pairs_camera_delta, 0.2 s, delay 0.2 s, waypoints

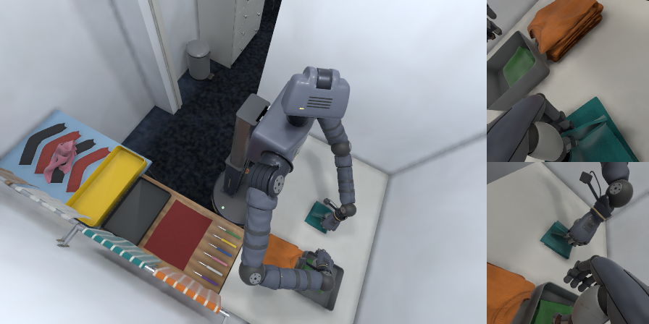R 350 484 1070, -10 48 87, 59 -67 44, 49, tips 15 15 124, 21 79 125, 4 78 125, -12 79 122, -28 81 109. L 462 337 1264, 5 11 99, 53 -85 7, 0, tips 16 -37 124, 21 -50 125, 4 -46 125, -12 -47 121, -28 -49 109. Base. Camera 2085, 12 -37 -92

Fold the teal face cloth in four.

R: position x=+0 y=+0 z=+0 rotation rx=-0.1 ry=-0.2 rz=-0.1 grip=+1 thumb thumb_x=+0 thumb_y=+0 thumb_z=+0 middle middle_x=+0 middle_y=+1 middle_z=+0 ring ring_x=+0 ring_y=+1 ring_z=+0 | L: position x=-8 y=+13 z=+11 rotation rx=+0.6 ry=+0.7 rz=-0.1 thumb thumb_x=+6 thumb_y=-45 thumb_z=-28 index index_x=-4 index_y=+28 index_z=-16 middle middle_x=+2 middle_y=+13 middle_z=-8 ring ring_x=+0 ring_y=+0 ring_z=+0 little little_x=+0 little_y=+0 little_z=+0 | base forward=+0 left=+0 turn_left=+0.0
